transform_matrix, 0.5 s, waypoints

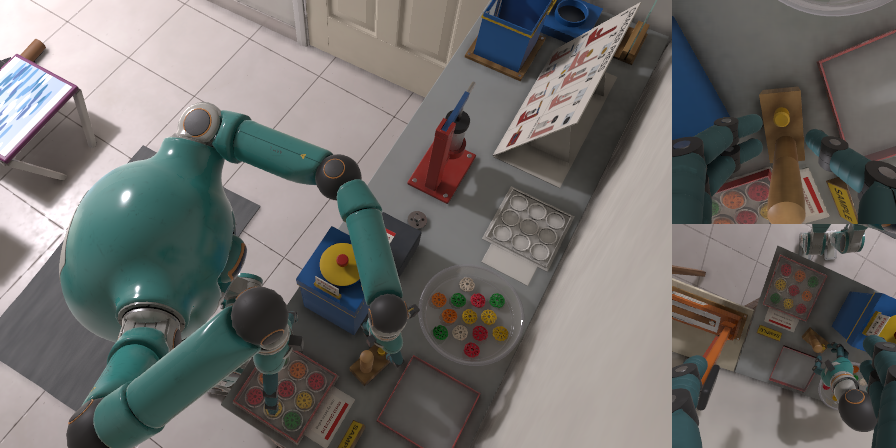R 336 -283 448, 0 0 -100, 0 100 0, 126, tips 0 -75 146, 12 74 147, -12 74 147. L 507 -150 100, 0 1 -100, 64 -77 0, 36, tips 0 27 145, 12 -26 147, -12 -26 147. Base. Camera 477 -511 1440, -7 43 -90, 99 11 -2
right matrix: -1.000 0.001 0.001 0.336 0.001 1.000 0.000 -0.283 -0.001 0.000 -1.000 0.448; gripper: 0.126; thumb: 0.000 -0.075 0.146; index: 0.012 0.074 0.147; middle: -0.012 0.074 0.147
left matrix: 0.767 0.642 0.001 0.507 0.642 -0.767 0.005 -0.150 0.004 -0.004 -1.000 0.100; gripper: 0.036; thumb: 0.000 0.027 0.145; index: 0.012 -0.026 0.147; middle: -0.012 -0.026 0.147
base: 0.000 0.000 0.000

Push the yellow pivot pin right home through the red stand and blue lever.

right matrix: -1.000 0.001 0.001 0.336 0.001 1.000 0.001 -0.283 -0.001 0.001 -1.000 0.448
left matrix: 0.908 0.419 0.001 0.507 0.419 -0.908 0.005 -0.149 0.003 -0.005 -1.000 0.067; gripper: 0.020; thumb: 0.000 0.014 0.141; index: 0.012 -0.016 0.144; middle: -0.012 -0.015 0.144
